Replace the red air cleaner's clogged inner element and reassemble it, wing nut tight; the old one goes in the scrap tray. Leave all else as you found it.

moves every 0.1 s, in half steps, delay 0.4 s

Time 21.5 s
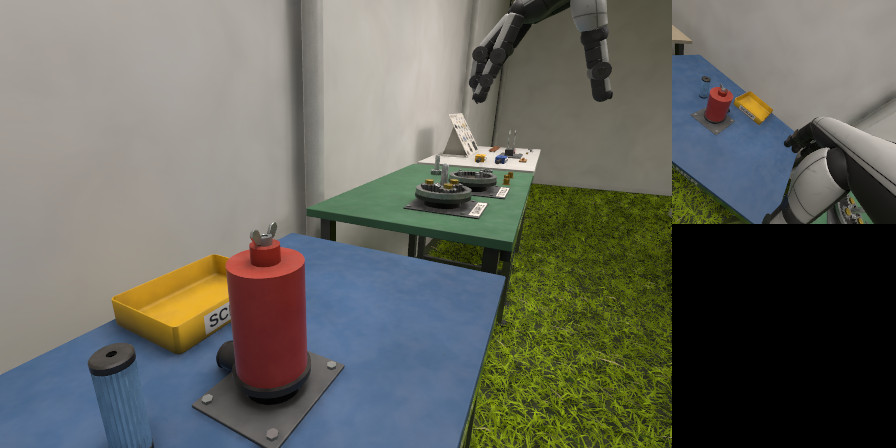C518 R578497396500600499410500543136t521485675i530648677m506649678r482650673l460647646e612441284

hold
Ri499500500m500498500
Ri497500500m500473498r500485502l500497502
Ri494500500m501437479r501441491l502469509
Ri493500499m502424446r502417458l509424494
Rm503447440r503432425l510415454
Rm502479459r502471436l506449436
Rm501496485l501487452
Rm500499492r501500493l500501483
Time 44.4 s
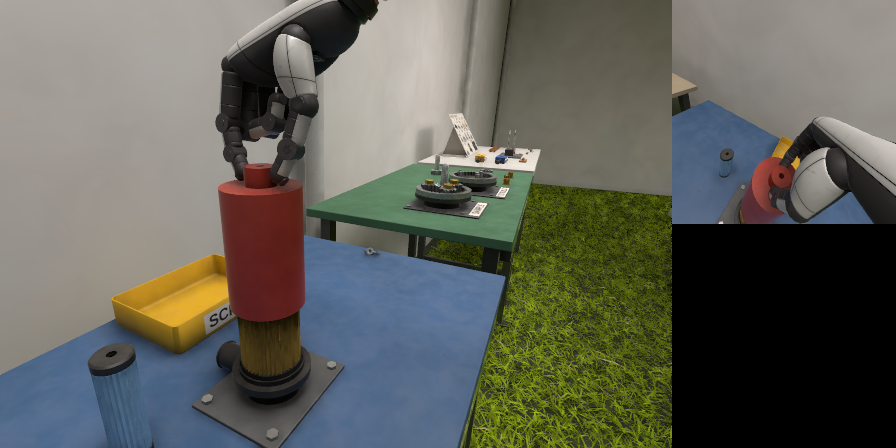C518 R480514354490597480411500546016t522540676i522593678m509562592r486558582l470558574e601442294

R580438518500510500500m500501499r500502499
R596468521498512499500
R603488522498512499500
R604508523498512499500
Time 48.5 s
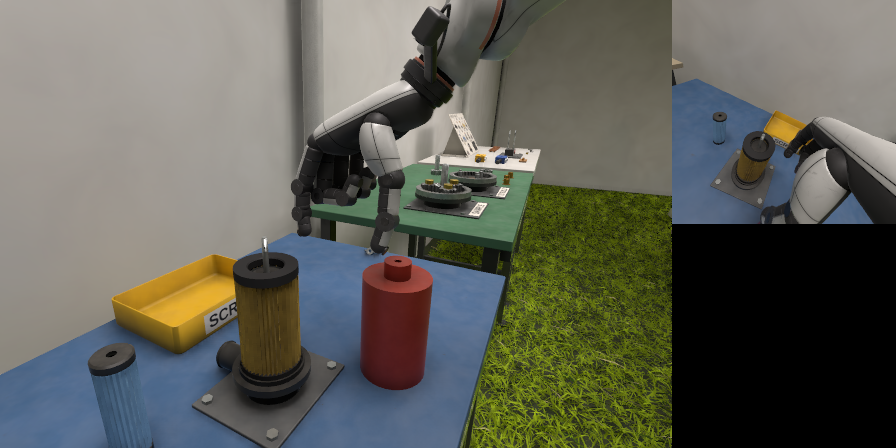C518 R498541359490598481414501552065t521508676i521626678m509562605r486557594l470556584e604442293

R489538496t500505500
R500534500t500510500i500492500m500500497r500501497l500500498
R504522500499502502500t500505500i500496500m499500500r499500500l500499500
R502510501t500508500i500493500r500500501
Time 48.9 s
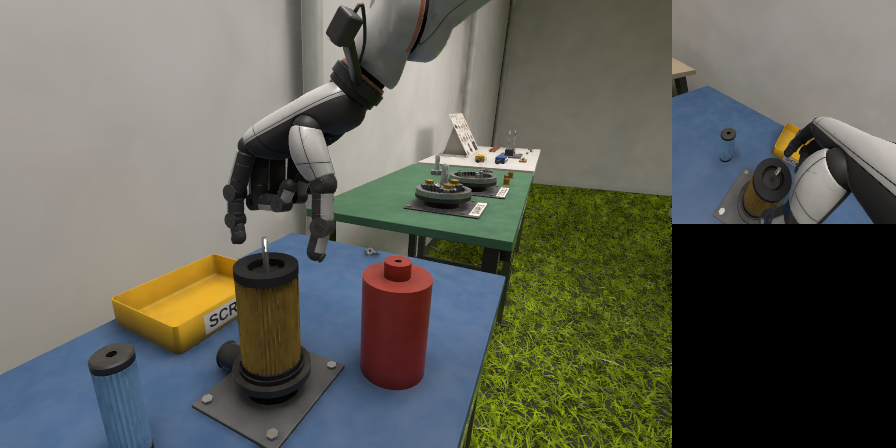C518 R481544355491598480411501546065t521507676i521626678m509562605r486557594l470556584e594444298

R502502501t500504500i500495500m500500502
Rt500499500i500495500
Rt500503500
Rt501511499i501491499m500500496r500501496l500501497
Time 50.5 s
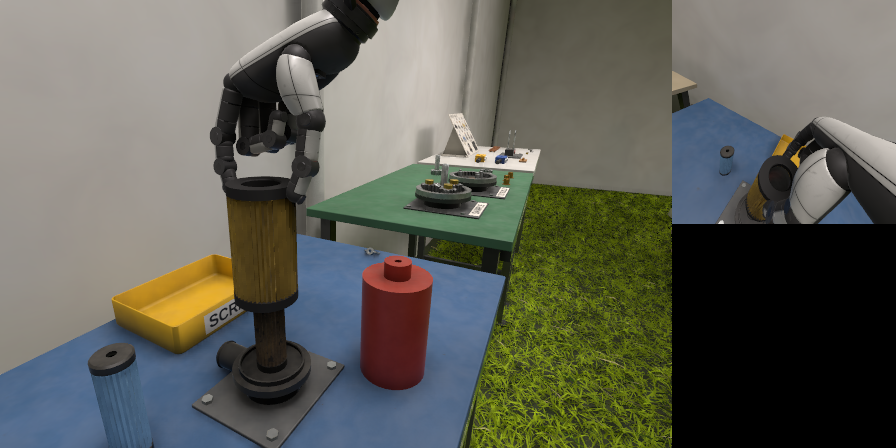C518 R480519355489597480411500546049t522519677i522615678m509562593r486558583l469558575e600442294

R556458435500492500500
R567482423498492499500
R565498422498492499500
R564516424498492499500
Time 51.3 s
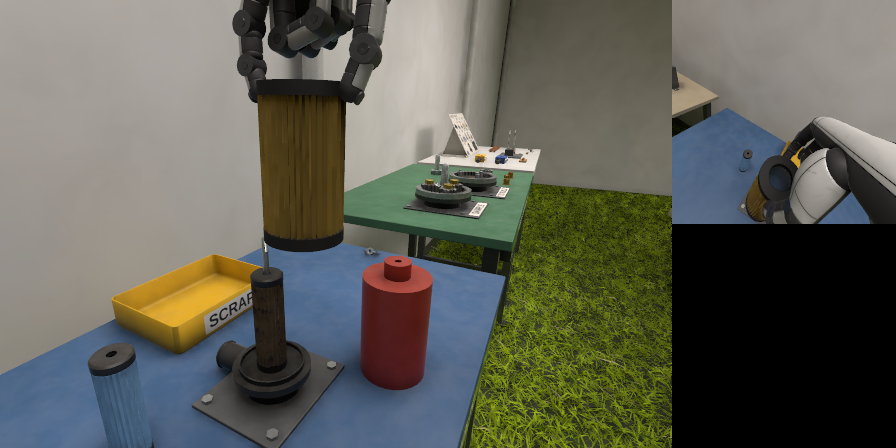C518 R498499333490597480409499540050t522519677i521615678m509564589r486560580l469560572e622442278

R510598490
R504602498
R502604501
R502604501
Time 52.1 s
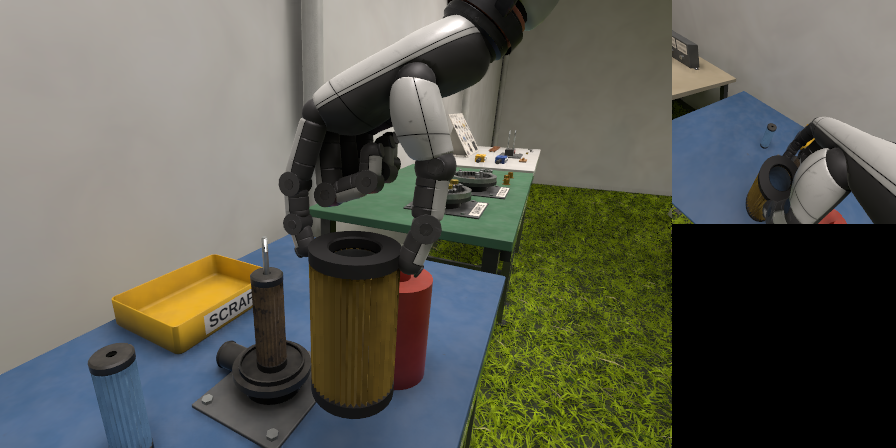C518 R507537323492597479407501537050t522519677i521615678m509564589r486560580l469560572e626443275

R502540501
R502528501
R500526500t500514499i501486499
R500516500t500505500i500495500
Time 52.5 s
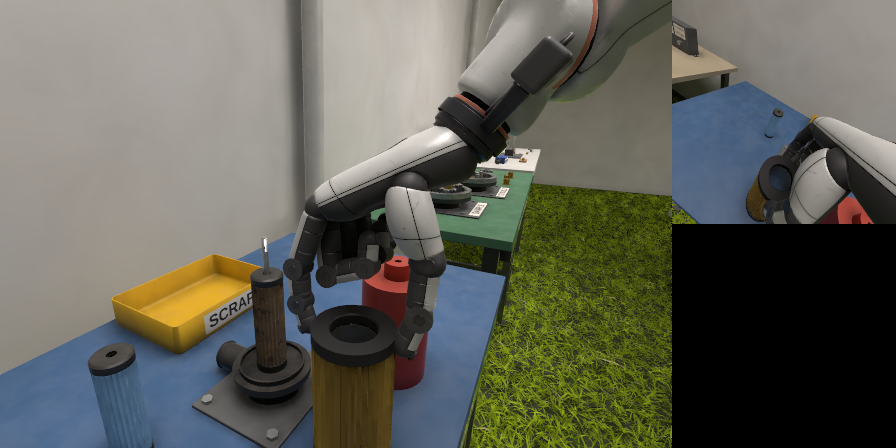C518 R507555323492597479407501537050t521519677i521615678m509564589r486561580l469560572e619441280

Rt500499500i500501500
R503502499i500501500
Rt500498500i500501500
Rt500498500i500501500
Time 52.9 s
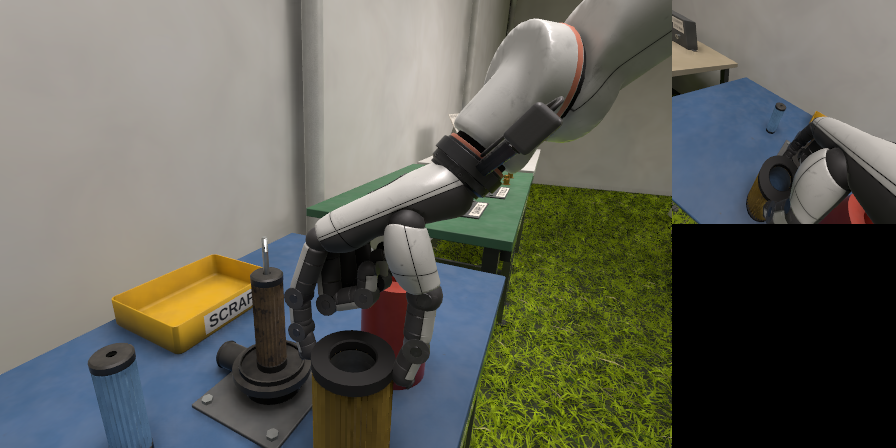C518 R507560323492597479407500537051t521518677i521616678m509564589r486561579l469560572e616441282

Rt500494500i500505500m500499502r500499502l500499502
Rt500492500i500509500m500499508l500500504
Ri500506500m500497511r500497508l500498505
Rm500498510r500498506l501497508
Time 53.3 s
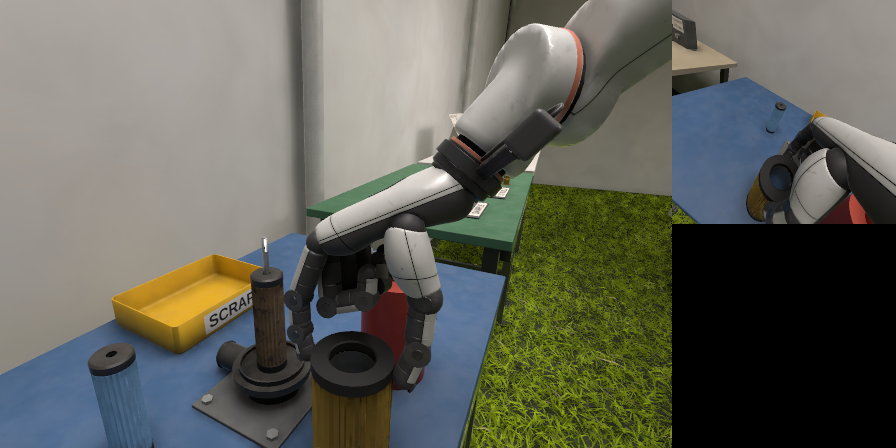C518 R507561323492597479407500537054t521516677i521618678m509564589r486561579l469560572e616441282

R500492500m500500507r500496506
R499468502m500501504r500498505l501500502
R498440503m500500503l501500502
R493420512r500500503l501500502
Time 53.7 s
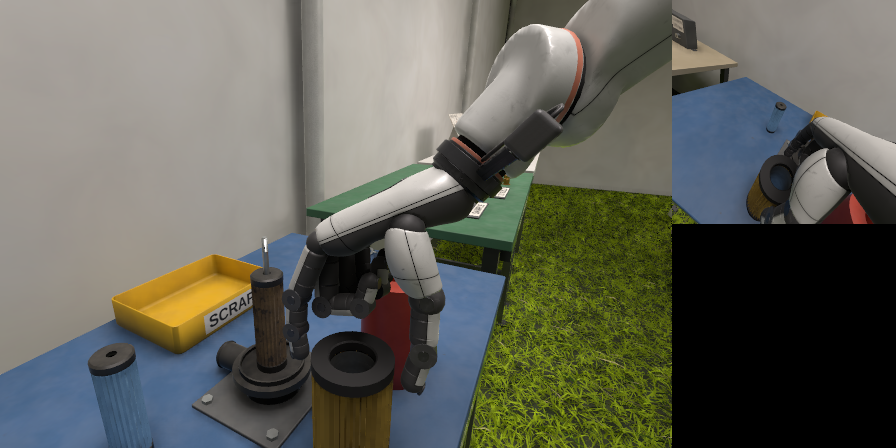C518 R507561323492597479407500537064t521508677i521626678m509561601r486558586l469557579e616441282

R482414524t500502500i500497500m500500501r500501503l501499503
R465424545498502499500t500508500i500491500
R452442560498504499500t500511500i500488500
R441466570500506500500t500510500i500488500
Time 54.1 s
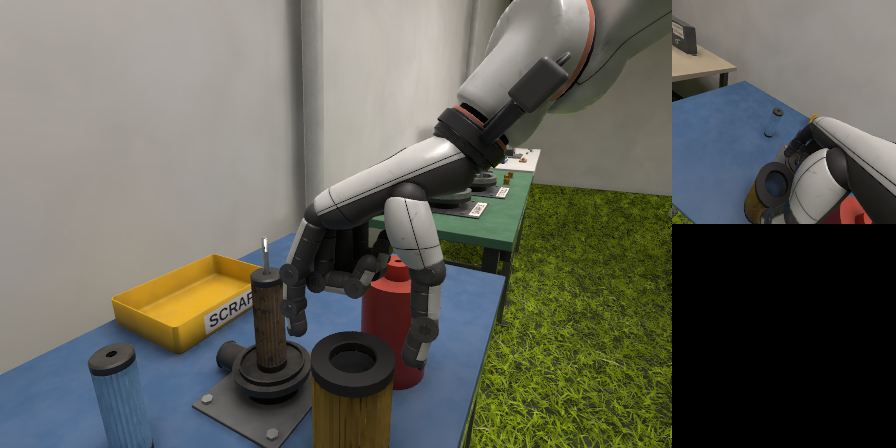C518 R506550324491598480407500537064t521508677i521626678m509561605r486556592l470556583e621442279

R439484574500508500500t500510500i500489500
R437494577500510500500t500509500i500495500
R439504574501508503500t500499500
R448526562502506504500t501503499i501493499m500500498r500501499l500500499
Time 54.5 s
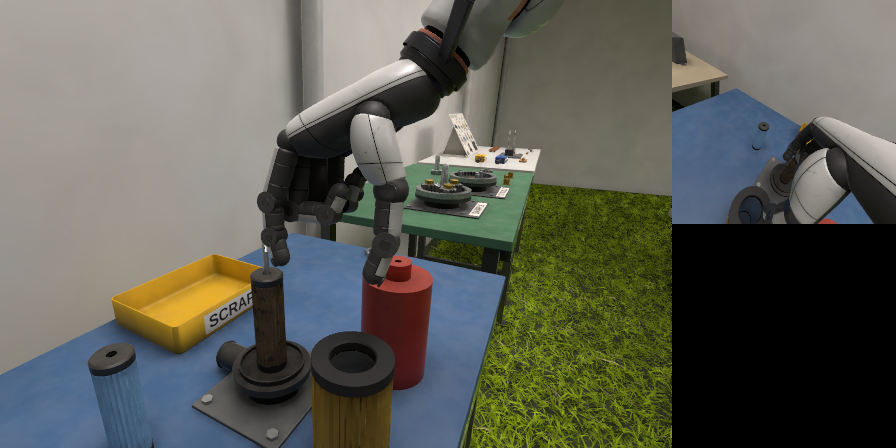C518 R496537335492597479408501540048t521518677i521613678m509562606r486557594l470556585e613441284

R461548547t500502500i500498500m499500500r500501500l500499500
R481558526t500505500i500496500m500500499l500500499
R496558507501504503500t500509499i500492499m500500496r500500496l501501497
R503548499t500504500i500497500m500500501r500500501l501500500
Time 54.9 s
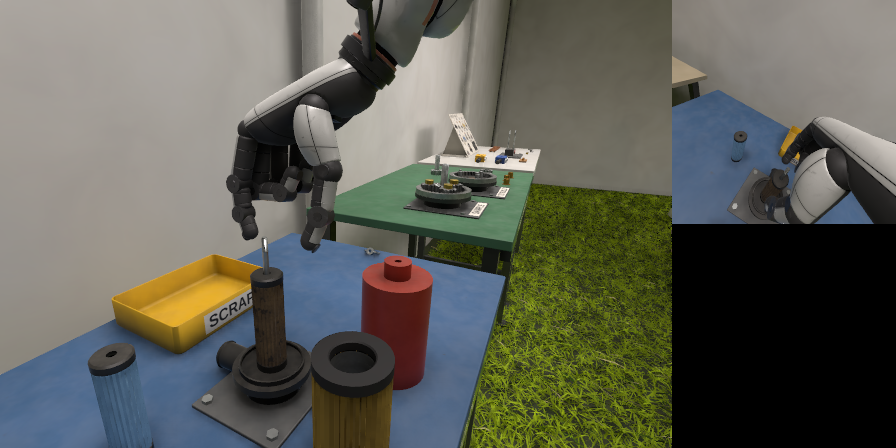C518 R483538351491597479410502544039t521523677i521606678m509562605r486557593l470556584e598443295

R504534498t500503500i500498500m500500502r500500501l500500501
R503520499502500501500t500507499i500494499m500500499r499500499l500500499
R503510499t500504500i500496500m500501501r499500501l500500501
Rt500507500i500492500r500500501
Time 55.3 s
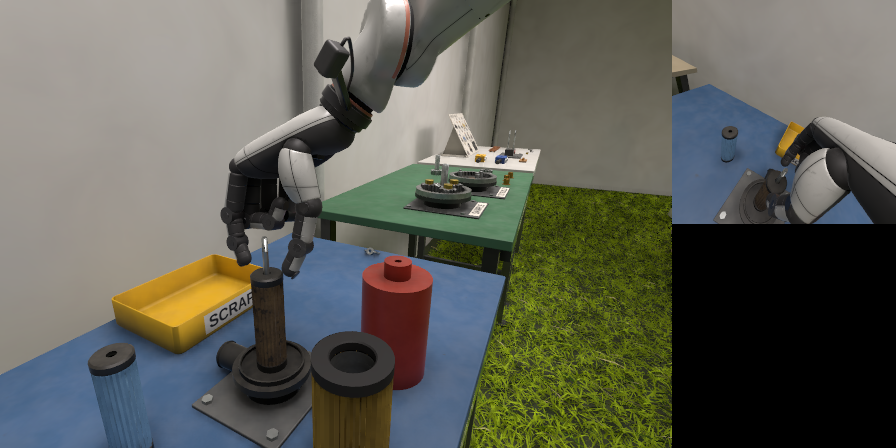C518 R480551355490597479411501546027t522532676i522600677m509561602r486557591l470556582e592444300

Rt500499500i500501500
Rt501505499i501495499m500500498r500500497l500501498
Rt501511497i501490497m500500495r500500496l501501496
R501492498t501512497i501489497r500500496
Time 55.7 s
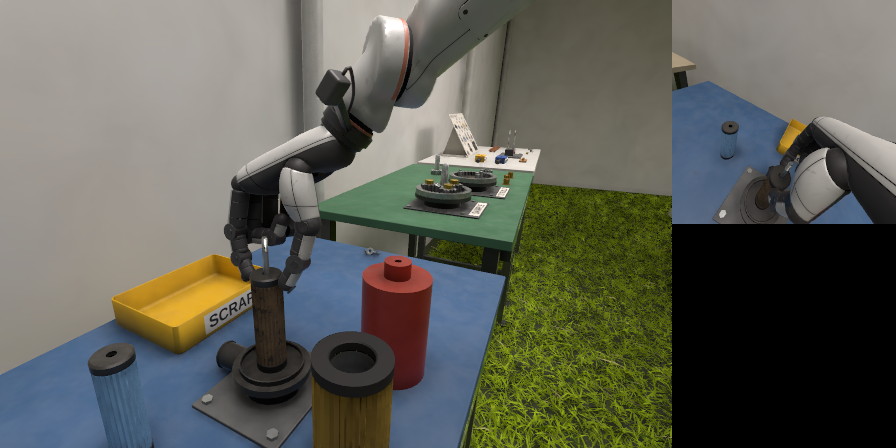C518 R480554355490597480411501546022t521536676i522597678m509562604r486557593l470555584e591445301

R503470499t501513497i501488497m500500495r500500496l501501496
R503444499m500500496r500500496
R503418499t500512498m500500496r500501496l501501497
R500400500m500500496r500501496l500501497
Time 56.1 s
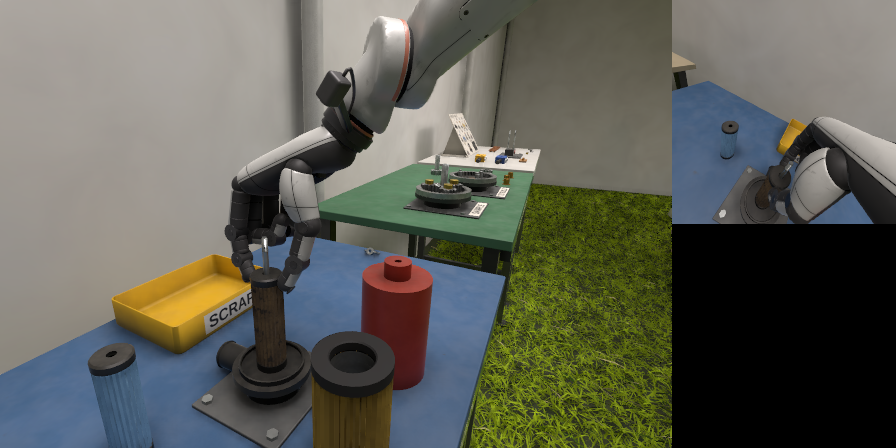C518 R480553354490597480411501546020t522538676i522595677m509562600r486557590l470556581e592445301

R502392501m500500496r500501496l500501497
R503392499m500500496r499501496l500501497
R503390499m500501496r499501497l500501497
R500392500
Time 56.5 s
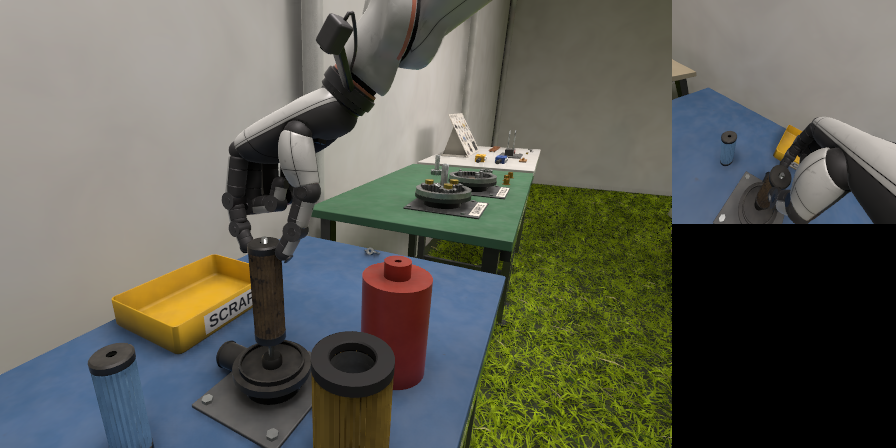C518 R480537354490597480411500546020t522538676i522595677m509562595r486558585l470558577e597443297

R499392502m500502498r500502498
R495400509500500500500
R477420533500504500500
R456452557498508499500
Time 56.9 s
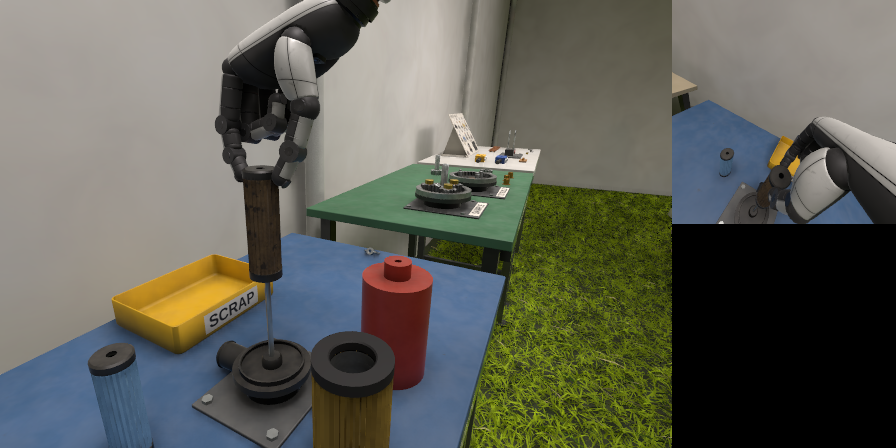C518 R480514354490597480411500546020t522538676i522595677m509563590r486559581l469559573e600442294

R441482575498510499500
R437502582500510500500
R439520578501510503500
R438534575504510500500
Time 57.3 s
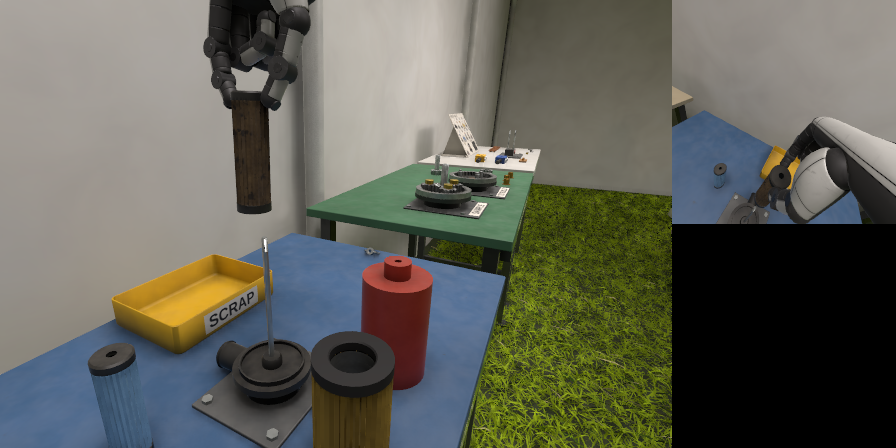C518 R475497361490598480413500549021t522538676i522595677m509564589r486560580l469559573e595444298

R442550568513510494500
R446562559521510487500
R447568553523508488500
R447574553523508488500
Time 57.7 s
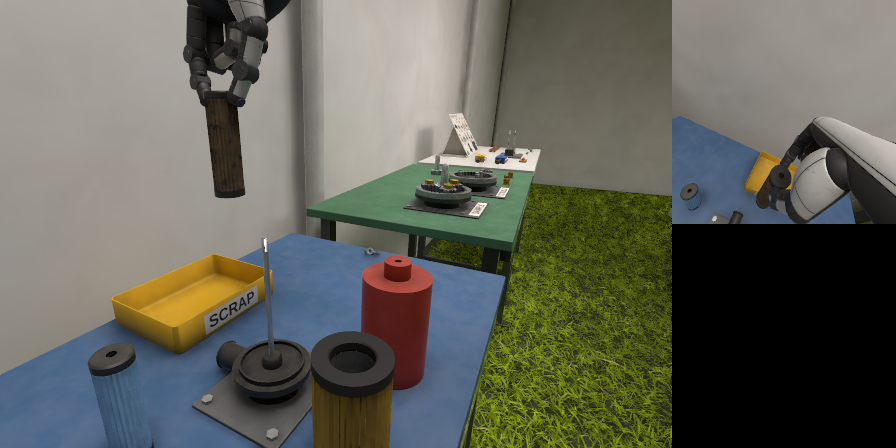C518 R462501378490598482417502555021t522538676i522595677m509564589r486560580l469559573e579452312

R451576553523506488500
R453574549520506489500
R457570542520506489500
R465566533520506489500
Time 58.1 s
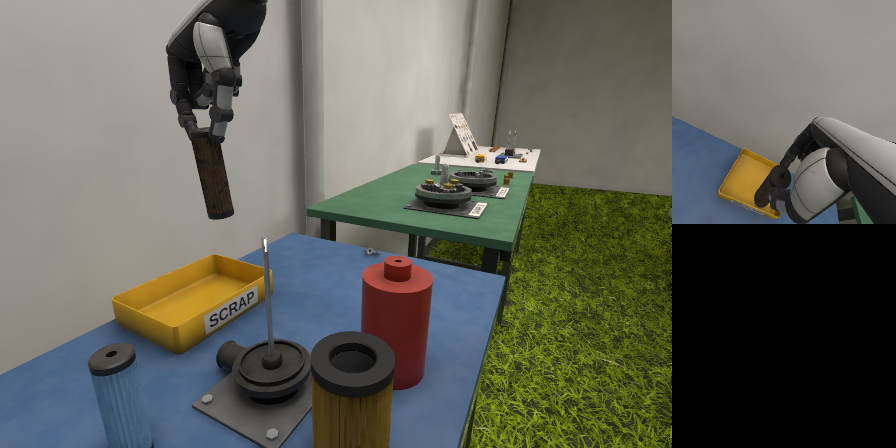C518 R450515392500600496421502561021t522538676i522595677m509564589r486560580l469559573e564463319

R474572525
R482578520
R492566514
R498544503502500501500
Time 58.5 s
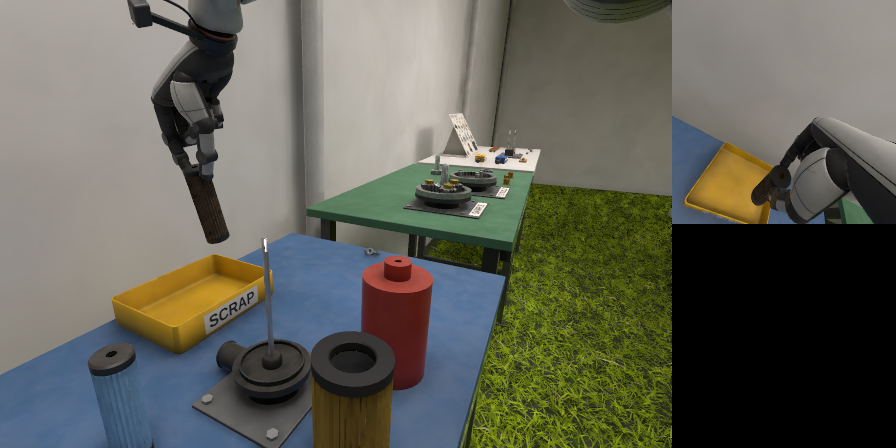C518 R442531402510599509424501565021t522538676i522595677m509564589r486560580l469559573e552477323

R501522498
R501510498
hold
hold
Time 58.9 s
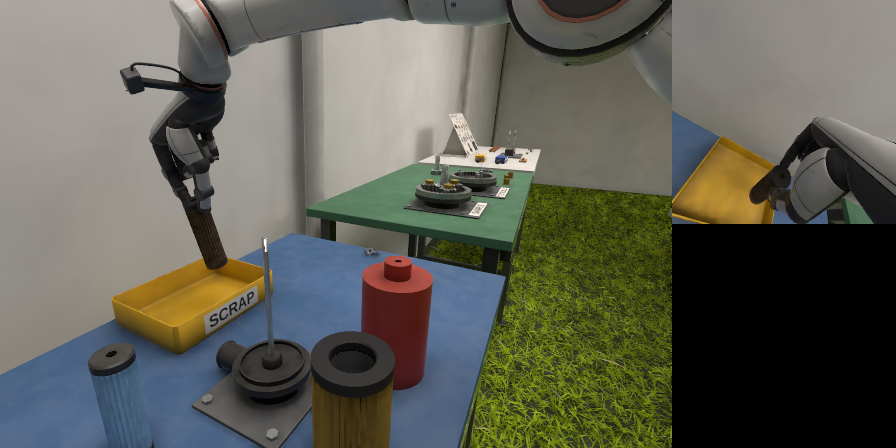C518 R439545405511599511424501565021t522538676i522595677m509564589r486560580l469559573e549481325

hold
hold
hold
hold
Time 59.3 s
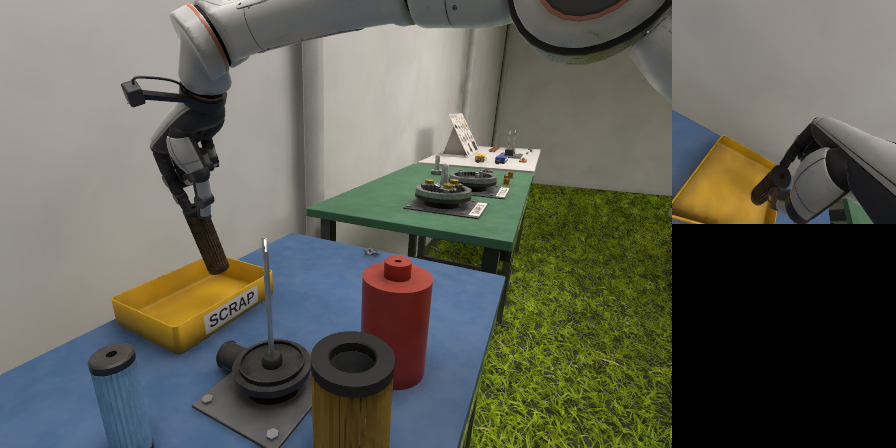C518 R439546405510599511424500565021t522538676i522595677m509564589r486560580l469559573e549481325

R504496498
hold
hold
hold
